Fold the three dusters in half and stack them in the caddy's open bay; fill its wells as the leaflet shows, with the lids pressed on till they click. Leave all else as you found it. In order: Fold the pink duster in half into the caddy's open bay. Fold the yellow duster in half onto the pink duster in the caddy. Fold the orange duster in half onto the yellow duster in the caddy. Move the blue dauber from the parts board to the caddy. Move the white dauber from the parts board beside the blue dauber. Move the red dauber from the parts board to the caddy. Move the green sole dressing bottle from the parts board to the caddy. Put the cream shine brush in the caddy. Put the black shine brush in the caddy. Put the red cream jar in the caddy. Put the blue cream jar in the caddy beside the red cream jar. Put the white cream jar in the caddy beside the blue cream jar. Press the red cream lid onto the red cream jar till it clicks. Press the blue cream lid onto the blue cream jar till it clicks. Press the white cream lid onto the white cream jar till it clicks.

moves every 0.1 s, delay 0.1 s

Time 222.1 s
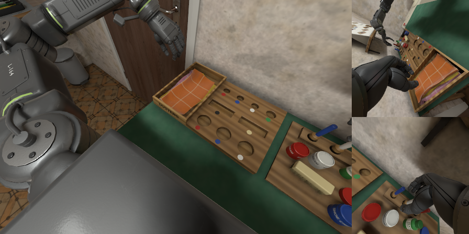C557 R619581291500600500565500576042t512512605i518567605m503567605r490567602l477568592e624540199 L500570359518596522424499565019t516472605i518440605m503440605r490439602l477438592e416546329 E534557

hold
E492498
E469492
E435484
E401475
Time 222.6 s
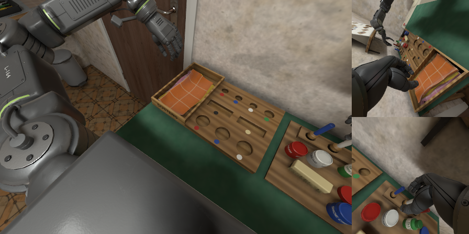C557 R617581294500600500563500578042t512512605i518567605m503567605r490567602l477568592e625540202 L497570359517596522422499563019t516472605i518440605m503440605r490439602l477438592e413546326 E533557

E377469
E369467
E380470
E408477
E444487
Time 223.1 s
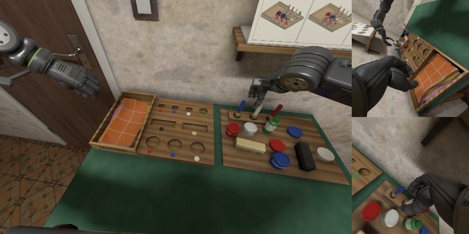C548 R559584348500600500505500600042t512512605i518567605m503567605r490567602l477568592e620543278 L424573329501596528400499505019t516472605i518440605m503440605r490439602l477438592e376549253 E496548

hold
hold
hold
hold
hold
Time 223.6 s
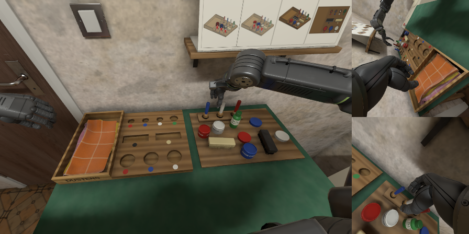C546 R542584354500600500491500600042t512512605i518567605m503567605r490567602l477568592e612544294 L411573316497596528400499491019t516472605i518440605m503440605r490439602l477438592e374549235 E488546

hold
R499502505
R498505512e493497507
R497510521500501500500
R496513526
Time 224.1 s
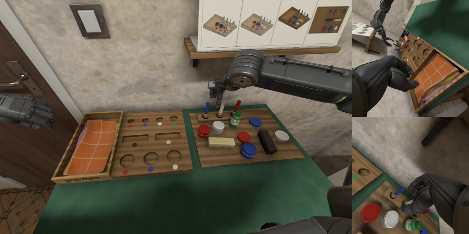C546 R542585357500600500491500600042t512512605i518567605m503567605r490567602l477568592e610543296 L411573316497596528400499491019t516472605i518440605m503440605r490439602l477438592e374549235 E488546

R496518526
R497523522
R498529514
R500532506
R500528501
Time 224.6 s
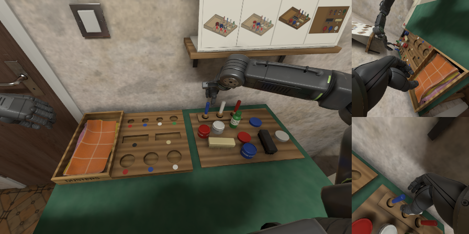C546 R541593366500600499492501600042t512512605i518567605m503567605r490567602l477568592e606546300 L411573316497596528400499491019t516472605i518440605m503440605r490439602l477438592e374549235 E488546

R501522499
R501513499
hold
hold
hold
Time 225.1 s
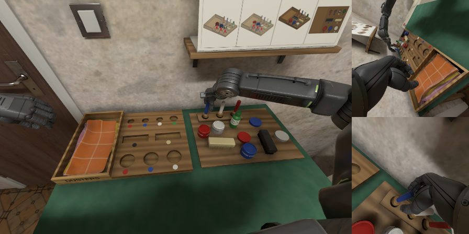C546 R541602366500600500492500600042t512512605i518567605m503567605r490567602l477568592e606549301 L411573316497596528400499491019t516472605i518440605m503440605r490439602l477438592e374549235 E488546

hold
R500499499t500507500i500495500m500495500r500495500l500496500
hold
Ri500495500m500495500r500495500l500496500
Rt500506500i500494500m500495500r500495500l500496500
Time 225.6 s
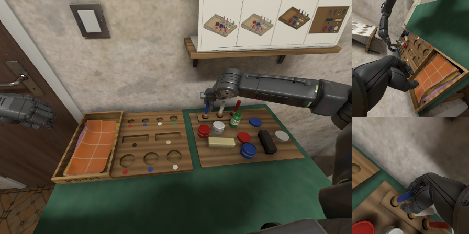C546 R541602366500600500492500600034t512516605i517563606m503563605r490564602l477565592e606549301 L411573316497596528400499491019t516472605i518440605m503440605r490439602l477438592e374549235 E488546

Rt500505500i500494500m500495500r500495500l500496500
Rt500505500i500494500m500495500r500495500l500496500
Rt500505500i500494500m500495500r500495500l500495500
Rt500505500i500494500m500495500r500495500l500495500
Rt500506500i500494500m500495500r500495500l500495500
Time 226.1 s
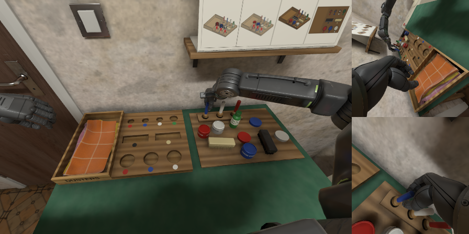C546 R541602366500600500492500600018t513524605i517554606m503555605r490556602l476559592e606549301 L411573316497596528400499491019t516472605i518440605m503440605r490439602l477438592e374549235 E488546

Rt500506500i500494500m500495500r500495500l501494500
Rt500501500i500498500m500495500r500495500l501494500
Ri500499499m500494500r500495500l500494500
Rm500494500r500494500l500494500
Rm500494500r500494500l500494500
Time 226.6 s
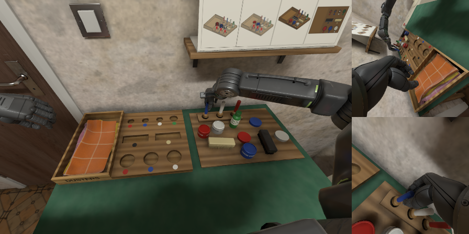C546 R541602366500600500492500600011t512526605i518552606m503547606r490548602l477550592e606549301 L411573316497596528400499491019t516472605i518440605m503440605r490439602l477438592e374549235 E488546

Rt501506498i500497499m500499499r500495500l500495500
Rt501512497i500494499m500500499
Rt502516495i500491497m500499498
Rt502516495i499489497
Ri499487496m500498499
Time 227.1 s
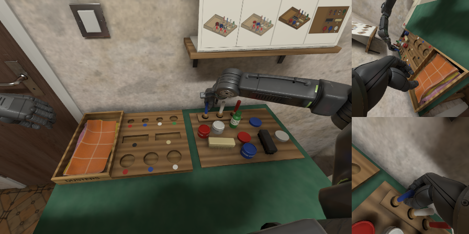C546 R541602366500600500492500600005t512530604i518553606m503544604r490543602l477544592e606549301 L411573316497596528400499491019t516472605i518440605m503440605r490439602l477438592e374549235 E488546

Rm500498499
Ri499486495
Rt503508497i499489496m500501500
Rt503505499i499491497m500502501
hold
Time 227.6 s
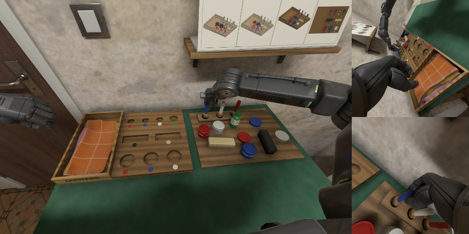C546 R541602366500600500492500600004t511530604i519552606m503542603r490543602l477544592e606549301 L411573316497596528400499491019t516472605i518440605m503440605r490439602l477438592e374549235 E488546

Ri499492498
Rt504507498i499493498
R500499499
R500493499
R500485499
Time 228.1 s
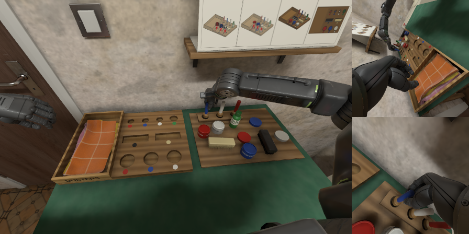C546 R541602366500600500492500600006t512529605i518552606m503544604r490543602l477544592e606549301 L411573316497596528400499491019t516472605i518440605m503440605r490439602l477438592e374549235 E488546

R497476498
R492471498500499500500e497487502
R482475496500497500500e489487508
R473484495500495500500e484490512
R466493494500495500500e480493515
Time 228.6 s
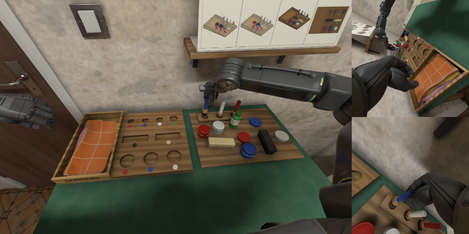C546 R538594366500600500491500600007t513528605i518552606m503544604r490543602l477544592e605546301 L411573316497596528400499491019t516472605i518440605m503440605r490439602l477438592e374549235 E488546

R463496494500495500500
R462498494500495500500
R462498493500494500500
R463499493500494501500
R463499493501494501500
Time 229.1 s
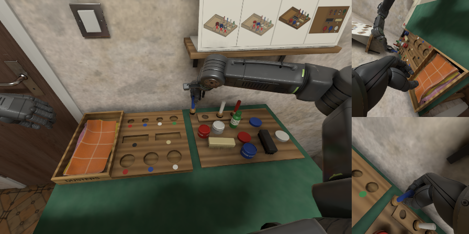C546 R523591364500600500483500599007t513528605i518552606m503544604r490543602l477544592e596543308 L411573316497596528400499491019t516472605i518440605m503440605r490439602l477438592e374549235 E488546

R463499494501495501500t501508498 L501499499
R462499494500495500500
R462499494500495500500e470497513
R462500495500494500500e470497512
R463502496500494501500e469498511
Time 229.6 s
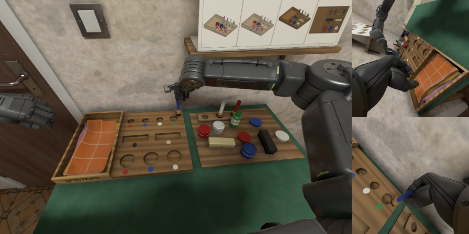C546 R505591362500600500475500597007t513528605i518552606m503544604r490543602l477544592e582542315 L411573316497596528400499491019t516472605i518440605m503440605r490439602l477438592e374549235 E488546

R463503496500494501500
R463504496500494500500
R463503496501494500500
R463503497501494500500i499492497
R463503497501494501500
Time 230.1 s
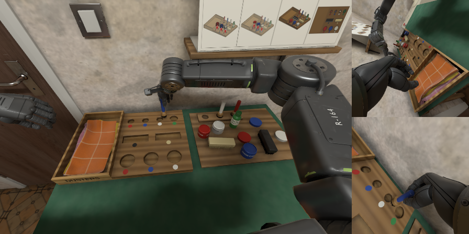C546 R491593361501600500467500594007t513528605i518552606m503544604r490543602l477544592e572543319 L411573316497596528400499491019t516472605i518440605m503440605r490439602l477438592e374549235 E488546

R463503497500494501500
R464503497500495501500t501509498
R470503497500496500500e472501502
R478501497500497500500
R488500498
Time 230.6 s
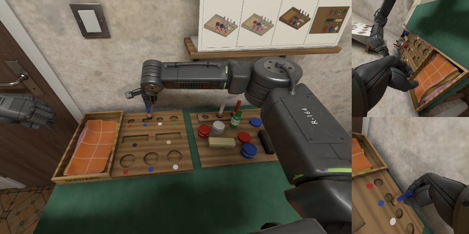C546 R474595360500600500459500591007t512529605i518552606m503544604r490543602l477544592e557544321 L411573316497596528400499491019t516472605i518440605m503440605r490439602l477438592e374549235 E488546

hold
R499500499501499501500
hold
hold
hold
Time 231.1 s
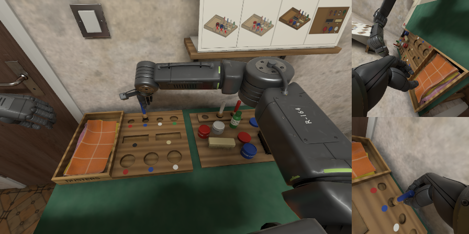C546 R472595360500600500458500591006t512529605i518552606m503544604r490543602l477544592e556545321 L411573316497596528400499491019t516472605i518440605m503440605r490439602l477438592e374549235 E488546

hold
R502500499
R501502499
R500504499
R500505499
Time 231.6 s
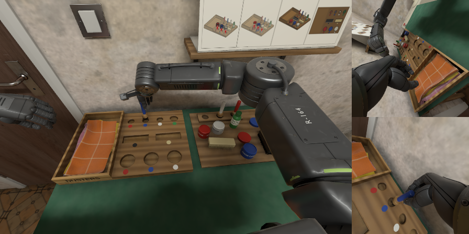C546 R472595360500600500458500591006t512529605i518552606m503544604r490543602l477544592e556545321 L411573316497596528400499491019t516472605i518440605m503440605r490439602l477438592e374549235 E488546

R500506499500501500500
R500506499
R500507499
R501507499
R501507499
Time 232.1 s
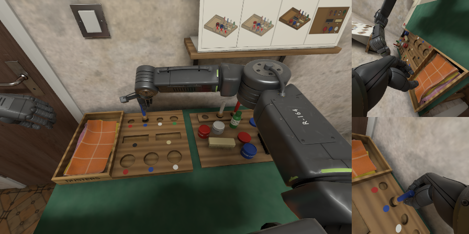C546 R471598360500600500458500591006t512529605i518552606m503544604r490543602l477544592e555547321 L411573316497596528400499491019t516472605i518440605m503440605r490439602l477438592e374549235 E488546

R501506499
R501506499
R501506499
R501505499
R501504499
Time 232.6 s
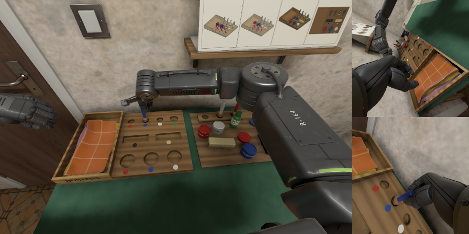C546 R471601360500600500458500591006t512529605i518552606m503544604r490543602l477544592e555548321 L411573316497596528400499491019t516472605i518440605m503440605r490439602l477438592e374549235 E488546

R501499499t503510497i500490497m500499500
hold
hold
hold
hold
